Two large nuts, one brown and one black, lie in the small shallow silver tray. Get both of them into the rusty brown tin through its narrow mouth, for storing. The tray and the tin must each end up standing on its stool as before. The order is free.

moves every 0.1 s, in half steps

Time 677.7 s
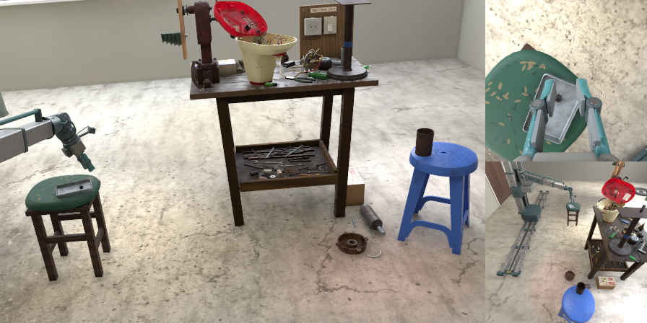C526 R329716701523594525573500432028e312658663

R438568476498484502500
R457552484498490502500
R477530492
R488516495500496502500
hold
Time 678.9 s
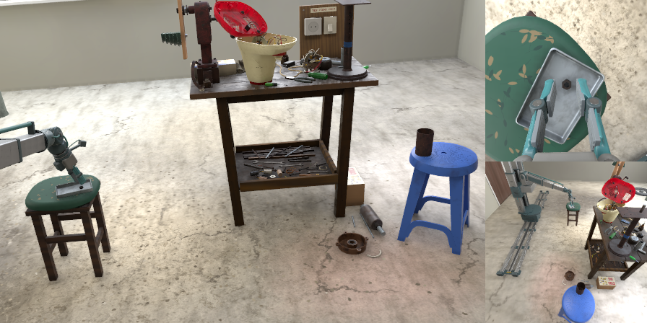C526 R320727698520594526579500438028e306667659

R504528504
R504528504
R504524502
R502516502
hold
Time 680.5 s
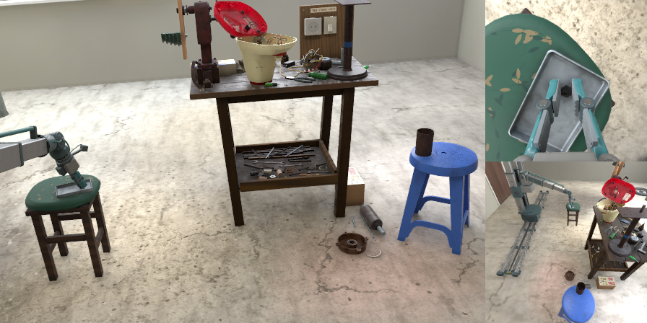C526 R321731699521594526578499438016e306672660

R504448502
R510422505
R525408514
R542404524
R561410536502500500500
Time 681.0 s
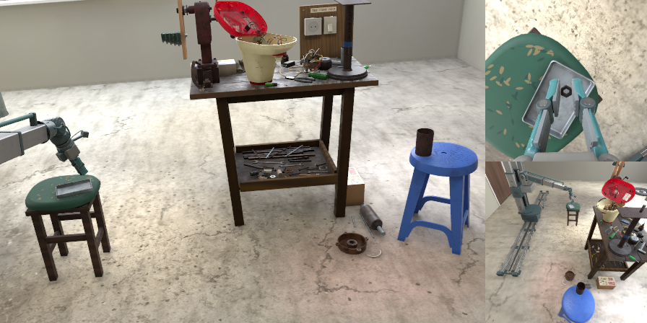C526 R325716701521594526579499438016e309659661

R582420548
R595430557502500498500
R603436562
R608440564502500498500
R608440564502500498500
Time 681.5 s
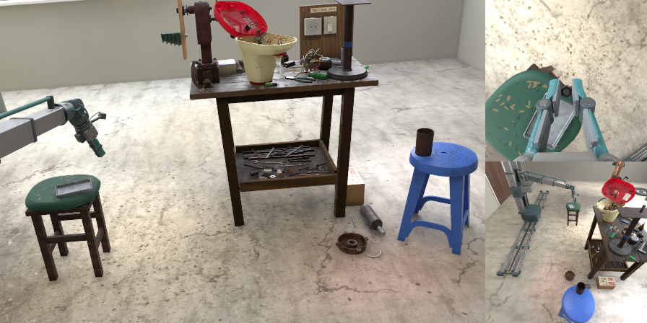C526 R344702712521594527579500438016e325647672

R607442562
R599444557502500496500
R584454550
R563464538
R540478524
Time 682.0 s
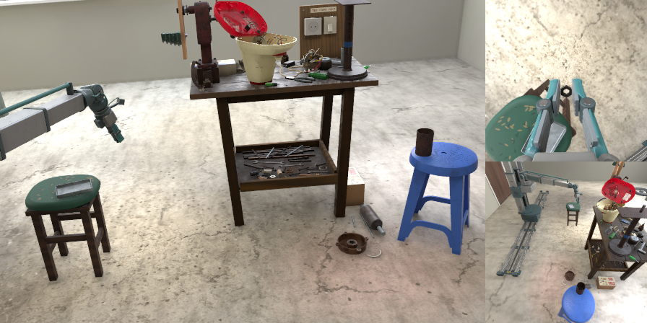C526 R361692723523593528579499438016e341638682

hold
R510496505
hold
hold
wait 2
B500499500
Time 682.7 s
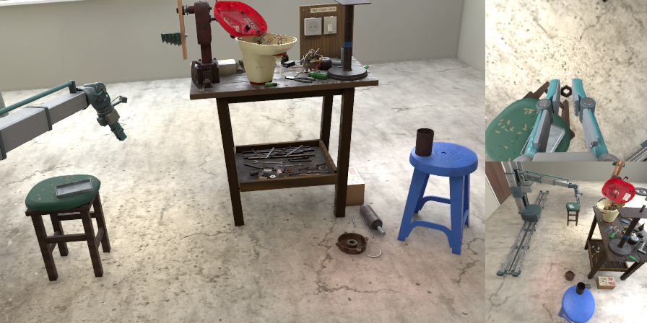C526 R363691724523593528579499438016e343637684

B500496500
B500492499
B500487499
B500482499
B500478498
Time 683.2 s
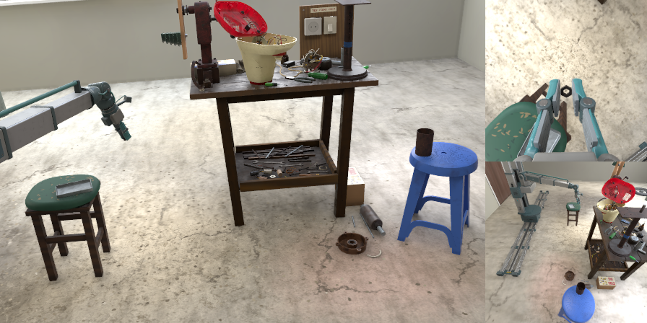C526 R369691724523593528578499438016e349637684

B500474498
B500470498
B500466497
B500462497
B500458497
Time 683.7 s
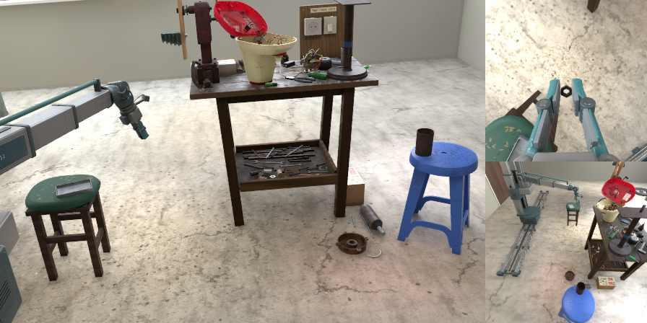C526 R388691724523593528578499437016e368637684

B501455497
B501452496
B501448496
R500498498 B501444495
B501442495
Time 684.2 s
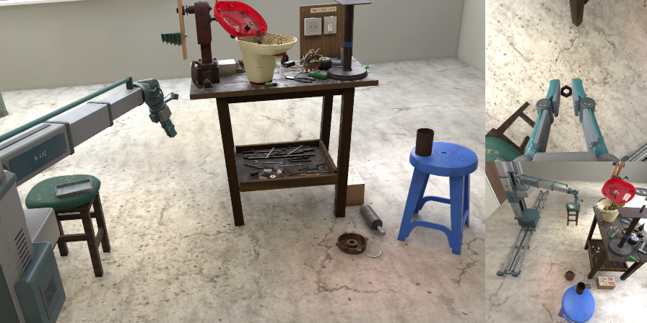C526 R419692725524593527577499436016e398637685

B502439495
B502437495
B502434495
B502432495
B503431495
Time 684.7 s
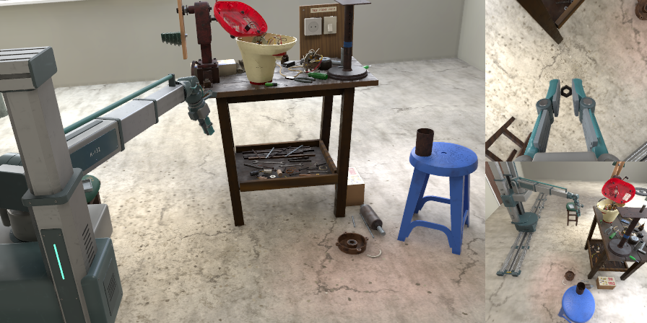C526 R458692725524593527576499435016e437637686

B504429494
B503428494
B504426494
B505426495
B504425494
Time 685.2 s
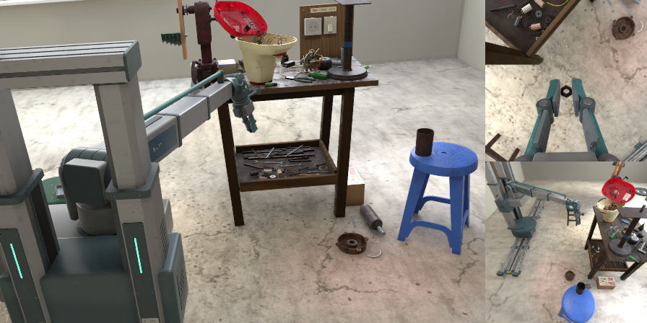C526 R503692726525593526574499433016e480637687

B505425494
B506425494
B506425494
B506425494
B506426494
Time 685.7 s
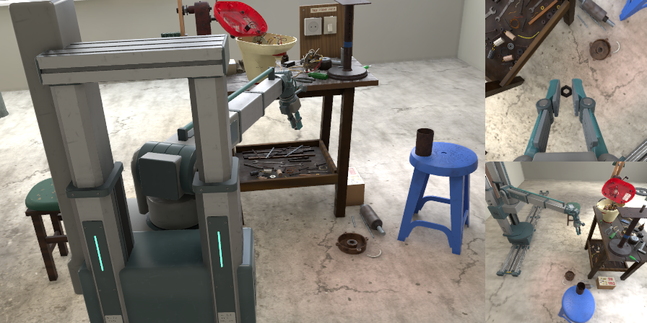C526 R549691726525593526573499431016e526637688

B506428495
B507429495
B507430495
B507432494
B507434494
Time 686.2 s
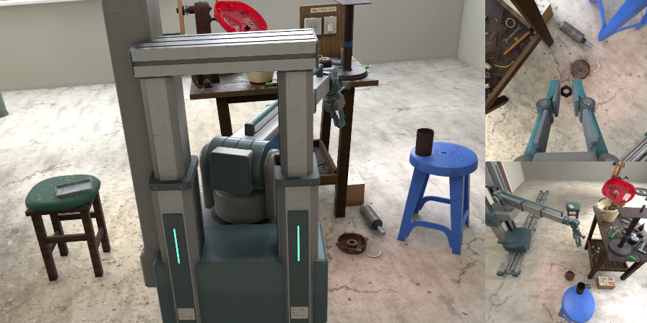C526 R593691727526593525571499430016e569637689

B507437495
B507439496
B507441496
B507444495
B507448495
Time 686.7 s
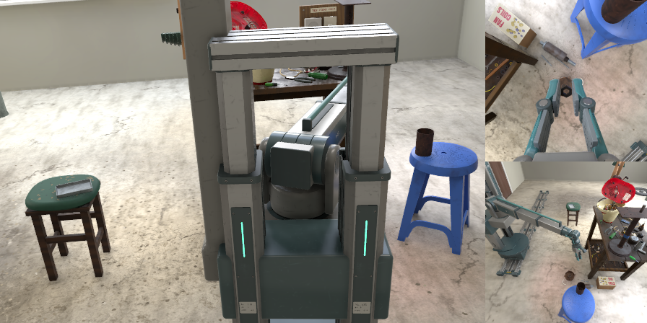C526 R630692727526593525570499428016e605637690

B506451496
B506454497
B506458497
B505462497
B505465497
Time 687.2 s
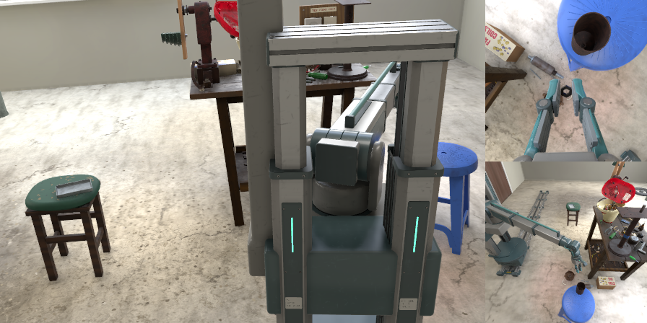C526 R658691727527593525569499428016e632637690

B505469497
B504473498
B503478499
B502482499
B502486499
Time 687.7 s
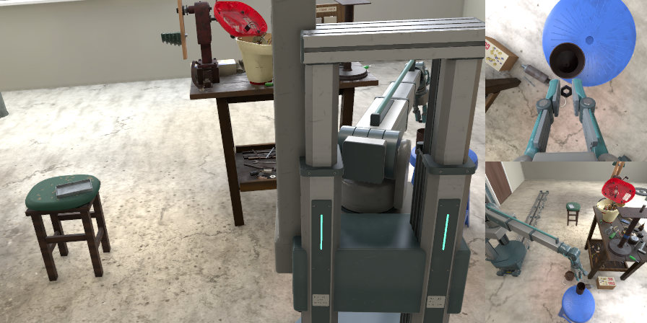C526 R673692727527593524568499427016e648637690

B502490499
B501495499
hold
hold
R502506504496500504500
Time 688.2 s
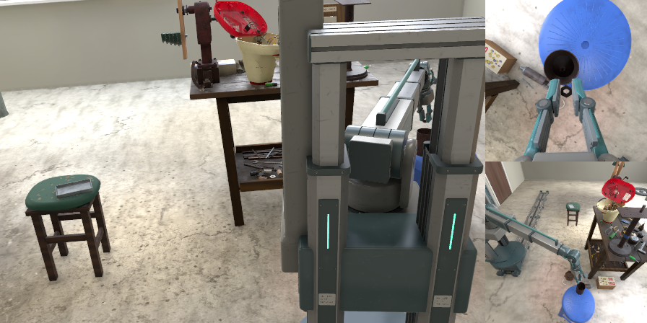C526 R677691727527593524568499427016e651637691

R505514509491500509500
R510526517484500519500
R514536523479500526500
R516546528473500530500
R515554530473500532500
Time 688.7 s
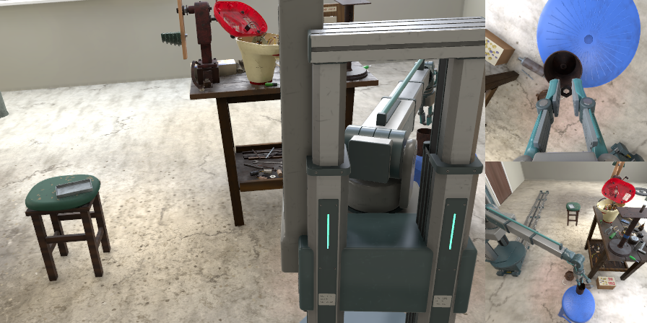C526 R678697730516598514568500427016e659640700

R512568523473500530500
R508578517478500524500
R505584509484500517500
R502584504
R500584500
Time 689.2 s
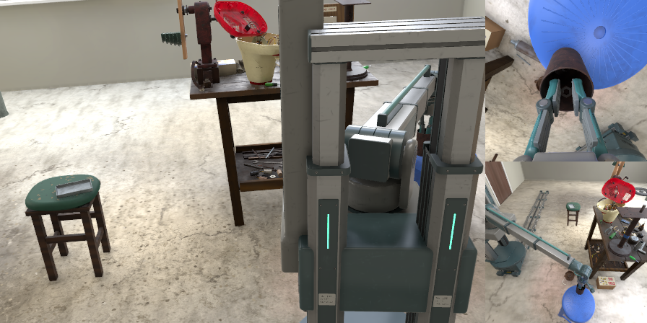C526 R680712734500600500568500427016e669652711

R500578500
R500566500
R500552500
R500532500
hold
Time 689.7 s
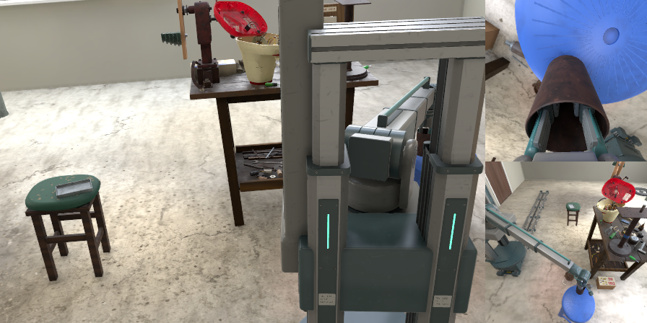C526 R680724734500600500568500427016e669663712

hold
hold
hold
R500500500500500500510
R500500500500500500505
hold
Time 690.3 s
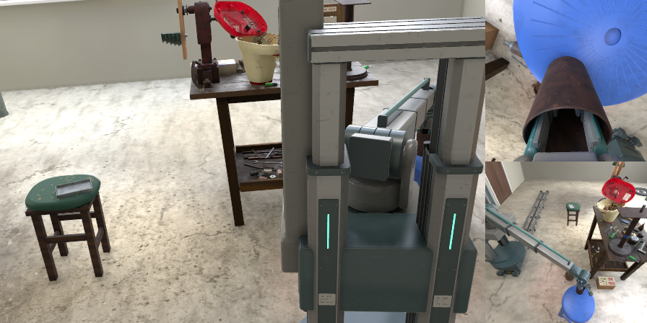C526 R680725734500600500568500427021e669664712

hold
R500492500
R500476500
R500452500
R500428500
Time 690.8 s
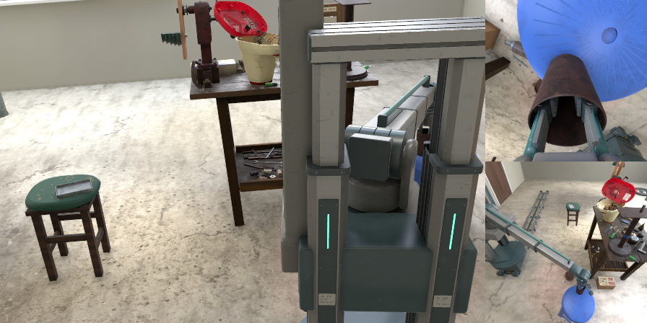C526 R680720734500600500568500427021e669661712

R500412500
R500406500
R500416500
R502436500
R502458500
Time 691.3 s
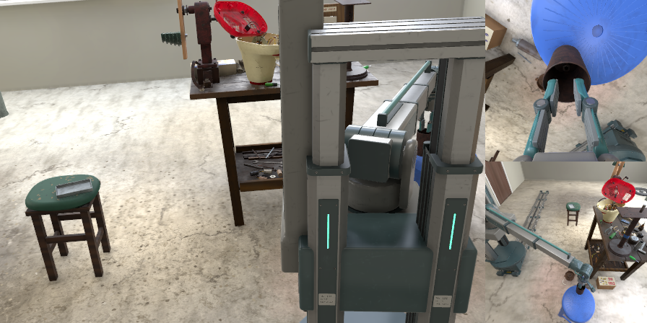C526 R680704734500600500568500427021e669646711

hold
R500490500
hold
hold
hold
R498492498504500496540
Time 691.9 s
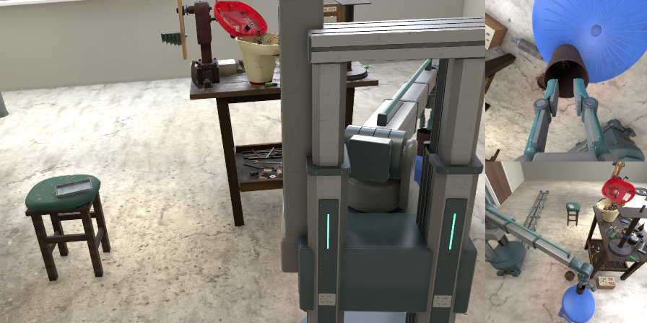C526 R680702734500600500568500427021e669644711

R495484493509500493540
R489470489515500485540
R483456484520500478540
R482448482525500474540
R480444480527500472540
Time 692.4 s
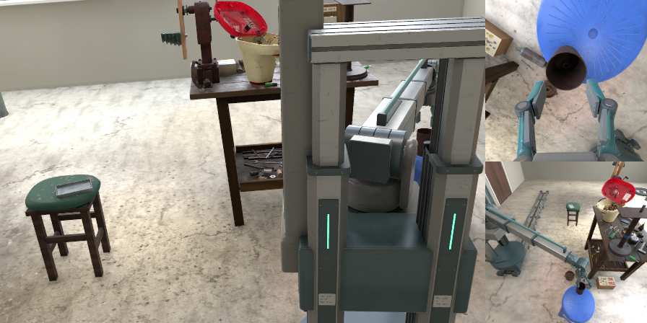C526 R678696731510599510568500427062e662639703

R480446482525500472534
R481450484522500476500
R485462489518500482500
R491474491511500487500
R494486495507500493500
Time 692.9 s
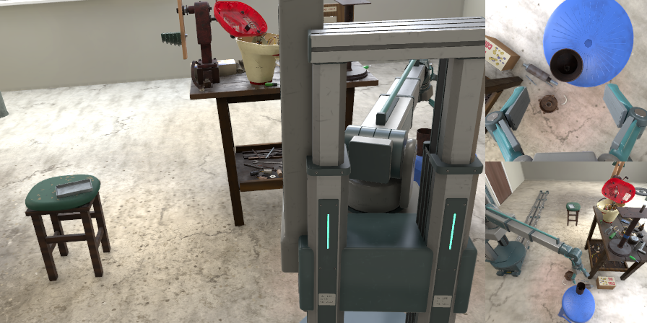C526 R675687728525594524568501427096e650633692

hold
hold
hold
hold
hold
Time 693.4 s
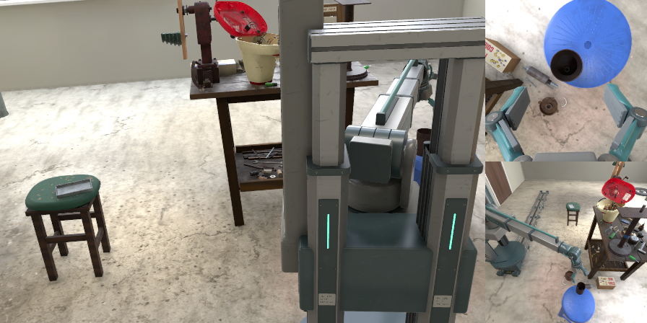C526 R674687728526593525568500427096e649633691

hold
hold
hold
hold
hold
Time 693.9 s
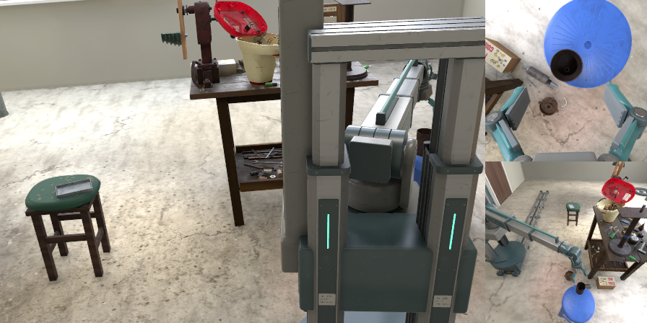C526 R674687728526593525568500427096e649633691

done
